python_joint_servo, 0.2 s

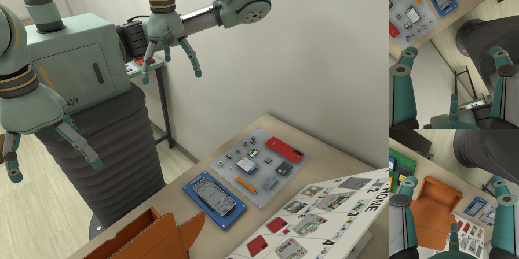R joints 151 27 -126 131 -66 71 145, 314 -123 297, -1 0 -100, 0 100 0, 142, tips 0 -82 147, 71 41 147, -71 41 147. L joints 109 46 -54 142 -92 135 -32, 237 207 335, 0 0 -100, 0 -100 0, 142, tips 0 82 147, 71 -41 147, -71 -41 147. Torso joints 398. Base. Camera 715 -104 608, -58 47 -66, 66 75 -4
right.servo_j([2.629, 0.464, -2.197, 2.293, -1.147, 1.240, 2.535])
right.gripper.move(0.142)
right.move_thumb(0.000, -0.082, 0.147)
right.move_index(0.071, 0.041, 0.147)
right.move_middle(-0.071, 0.041, 0.147)
left.servo_j([1.895, 0.806, -0.940, 2.483, -1.598, 2.358, -0.566])
left.gripper.move(0.142)
left.move_thumb(0.000, 0.082, 0.147)
left.move_index(0.071, -0.041, 0.147)
left.move_middle(-0.071, -0.041, 0.147)
torso.move(0.398)
base.move(0.000, 0.000, 0.000)

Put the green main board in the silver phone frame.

right.servo_j([2.635, 0.460, -2.191, 2.299, -1.143, 1.238, 2.544])
left.servo_j([1.897, 0.811, -0.930, 2.490, -1.588, 2.356, -0.562])
base.move(0.023, -0.022, 0.011)
